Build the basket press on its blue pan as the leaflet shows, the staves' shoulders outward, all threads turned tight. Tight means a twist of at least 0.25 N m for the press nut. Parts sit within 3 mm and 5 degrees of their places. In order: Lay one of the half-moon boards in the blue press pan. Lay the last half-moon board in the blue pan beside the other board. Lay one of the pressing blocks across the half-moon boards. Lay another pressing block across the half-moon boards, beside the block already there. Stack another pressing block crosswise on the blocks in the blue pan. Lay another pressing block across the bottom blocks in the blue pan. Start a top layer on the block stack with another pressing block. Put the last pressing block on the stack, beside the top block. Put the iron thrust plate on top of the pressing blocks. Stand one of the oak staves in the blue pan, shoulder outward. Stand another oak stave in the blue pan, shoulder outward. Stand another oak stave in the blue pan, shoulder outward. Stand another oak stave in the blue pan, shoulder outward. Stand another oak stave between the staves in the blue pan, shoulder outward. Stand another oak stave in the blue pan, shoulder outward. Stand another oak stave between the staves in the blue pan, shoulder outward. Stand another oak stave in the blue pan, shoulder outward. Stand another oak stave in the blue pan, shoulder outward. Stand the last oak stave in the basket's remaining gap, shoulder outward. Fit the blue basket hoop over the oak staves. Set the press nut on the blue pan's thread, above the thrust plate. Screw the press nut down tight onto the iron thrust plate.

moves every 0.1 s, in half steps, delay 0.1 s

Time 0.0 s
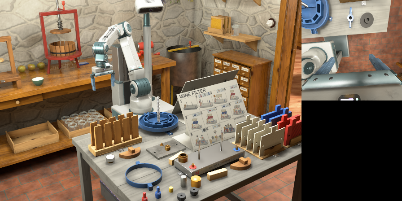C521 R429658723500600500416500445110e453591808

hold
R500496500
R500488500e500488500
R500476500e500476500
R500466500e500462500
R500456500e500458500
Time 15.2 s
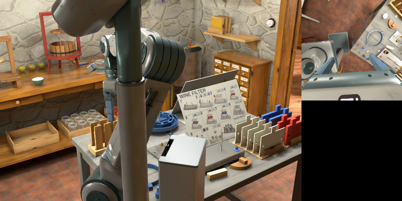C521 R474610519500600500526500596110e511543439

B432497535
B434497534
B437498532
B440498529
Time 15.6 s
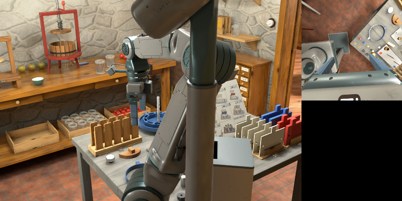C521 R489610512500600500517500598110e531543436

B443498528
B446498528
B449499524
B452499521
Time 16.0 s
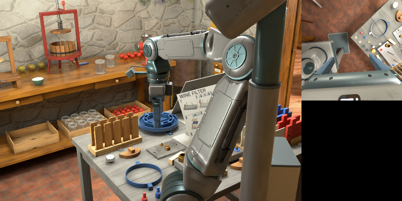C521 R505610507500600500509500600110e554543435

B456499520
B460499521
B463499517
B467500515
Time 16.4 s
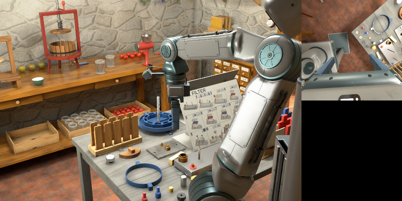C521 R518610504500600500503500600110e571543435

B471500512
B476500511
B479500511
B484500509
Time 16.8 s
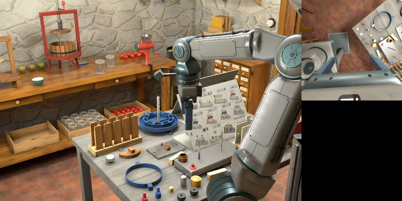C521 R526610502500600500499500600110e583543436

B488500507
B492500505
hold
hold
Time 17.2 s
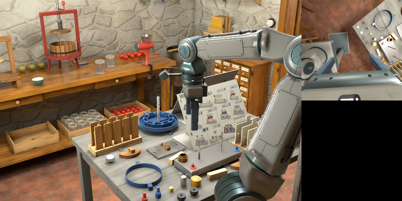C521 R530610502500600500498500600110e588543436

hold
B500500500
Re485494487
Re467486474
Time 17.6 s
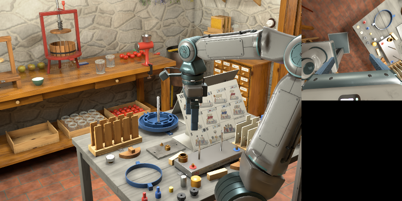C521 R530610502500600500497500600110e589543436

Re454482465
Re454482467
Re456486471
R500498500e459488474
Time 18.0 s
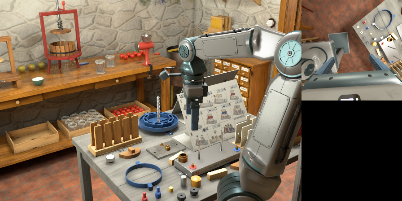C521 R530610502500600500498500600110e581540430

Re461490476
Re465492480
Re467494482
Re469494482
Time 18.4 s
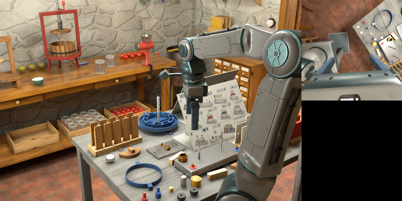C521 R530610502500600500497500600110e573538426

Re471494484
Re473496486
Re475498486
Re475498488
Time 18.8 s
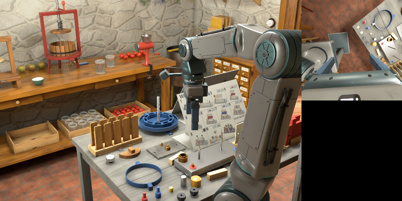C521 R530610502500600500497500600110e567537423

Re477498489
hold
R500500498
hold
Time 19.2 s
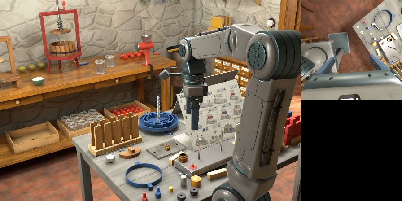C521 R530610502500600500497500600110e563536421

hold
hold
R515518521500506502460
R532536542500514504460
R548554561500520506460
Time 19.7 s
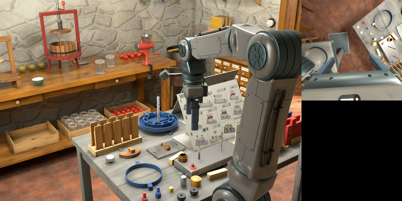C521 R530611503499600500498500600099e563536422

R554562569502522508472
R558566572502524508500
R558568574502524508500
R558568576504524508500
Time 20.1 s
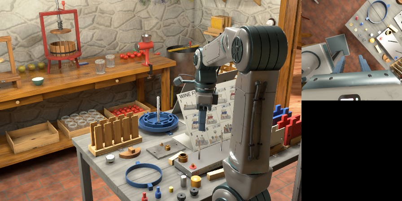C521 R541623516494600501513500599042e556536432

R558568576504524508500
R560566576504526508500
R560566578504526506500e478526601
R560566578504524506500
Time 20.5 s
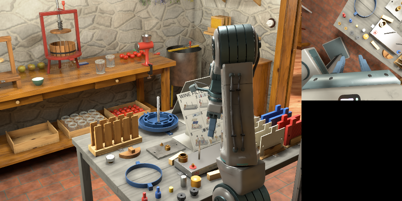C521 R552636531489599503530500595042e547539451

R558566576504524508500
R558566576506524508500
R558566578506524506500
R560566578506524506500
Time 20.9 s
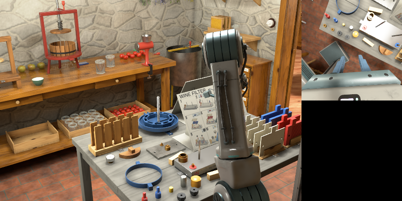C521 R564650546485599507546501589042e546546471

R558568578506524506500
R560568578506524506500
R558566578508526506500
R558566578508526506500
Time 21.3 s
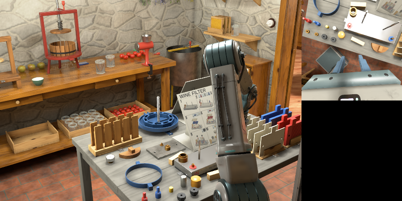C521 R576663561482598513559500580042e551558489

R560566578508524506500
R559566580508524506500
R559566580508524506500
R557566580508524504500
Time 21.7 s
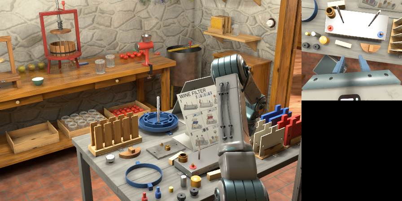C521 R588677576481596520572500569042e559572503

R556564577508524504500
R548554567508522504500
R539542552506518504500
R522522531
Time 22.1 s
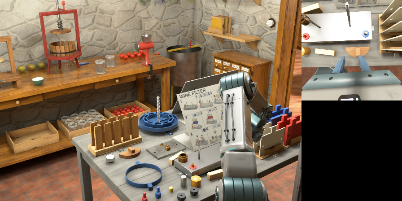C521 R600690591481595526582500557042e568589512

hold
hold
hold
hold
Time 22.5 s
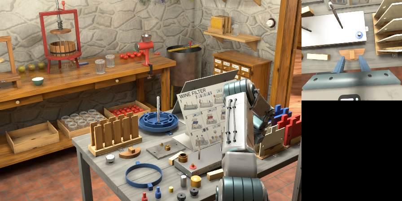C521 R602693595482594528585500553042e571594514

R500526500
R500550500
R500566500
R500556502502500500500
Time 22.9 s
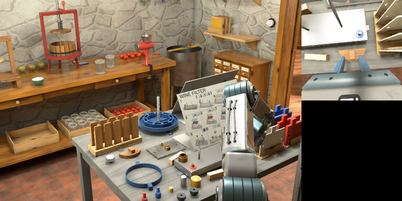C521 R602697595482594528585500553042e571597515

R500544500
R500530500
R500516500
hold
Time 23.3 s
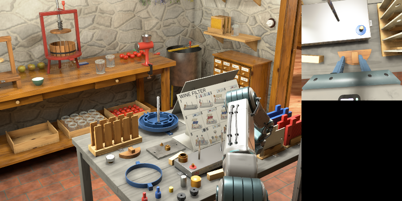C521 R603707595482594529585500553042e573602517

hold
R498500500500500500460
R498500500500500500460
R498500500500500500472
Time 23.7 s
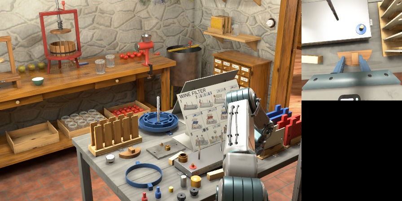C521 R603708595482594529585500553028e573602517

hold
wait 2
R496470498500490500500
R488436497500480500500e488466491
R468408494500466500500
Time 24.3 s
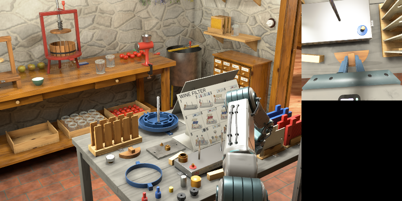C521 R602704595480594529582500557020e573602516

R447404489500458500500
R427408488500452500500
R417414485500452500500
R407424484500452502500
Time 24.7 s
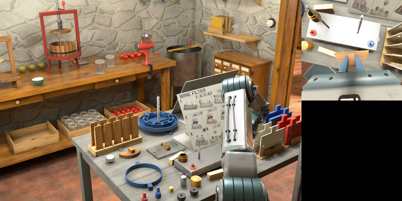C521 R591686593473594522563499578020e569590513

R403430484500452502500
R399436482500454500500
R397440482500456500500
R395444482500456500500
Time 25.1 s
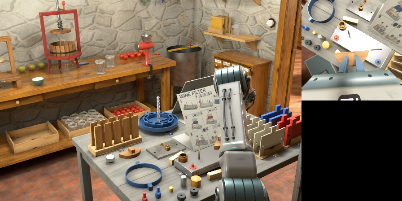C521 R571672590468594513535499594020e561580508

R395448482498456502500
R395448482498458500500
R395450482500458500500e453482485
R393448482500458500500
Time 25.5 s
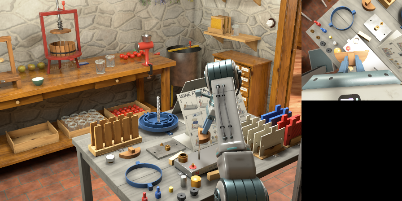C521 R550662586465594502506500600020e553575505

R395450482500458502500
R395450482500458502500
R399452482500460502500
R411458485500466500500
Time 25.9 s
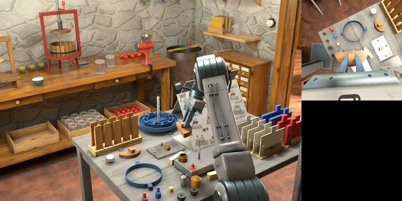C521 R529652582466594492477500597020e545572502

R431468488500474500500
R460482494500484500500
R486492497
hold
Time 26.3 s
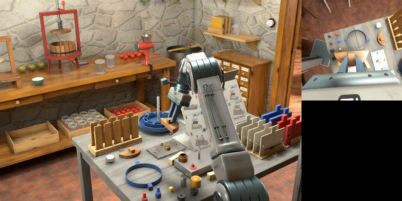C521 R517646580468594487461500592020e539572501

hold
hold
hold
B502500499
B505500497
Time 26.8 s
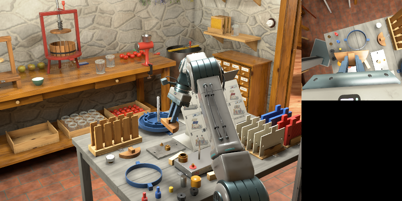C521 R517646580468594487461500592020e539572501

B509500495
B513500493
B517500491
B520500489
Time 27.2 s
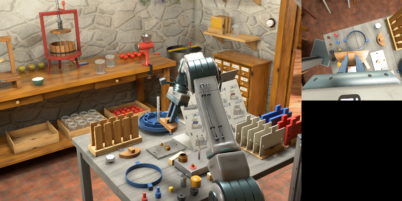C521 R516646581467594487463500593020e537572502

B524500487
B528500485
B532499483
B535499481
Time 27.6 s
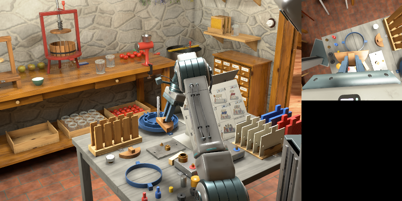C521 R511646582467594488466500594020e530572503

B538499480
B542499480
R500500500 B545499477
B549499475
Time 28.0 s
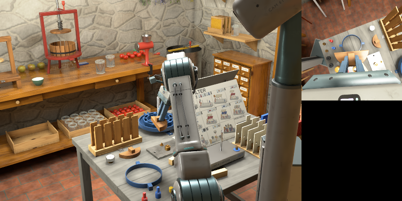C521 R505646585466594490472500596020e520572505

B551499474
B555499472
B557498470
B560498468
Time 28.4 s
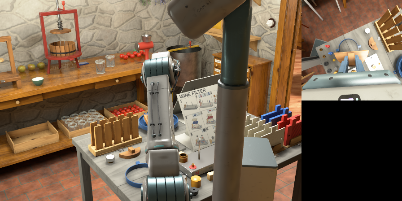C521 R496646590466594493479500598020e505572508

B563498467
B566498467
B568498465
B570497463
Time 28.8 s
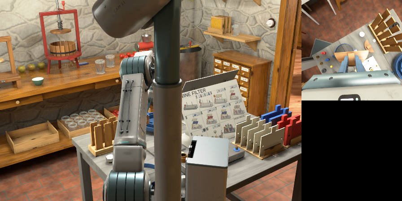C521 R486646596465594496488500599020e488572514

B572497463
B574497462
B575497463
B577497461
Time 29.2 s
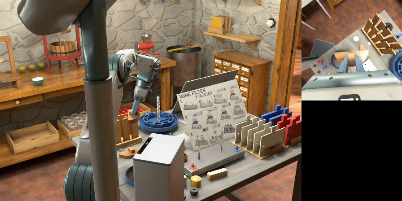C521 R475646605465594500499500600020e469572522

B578497459
B580497459
R500500500 B581497458
B582497458
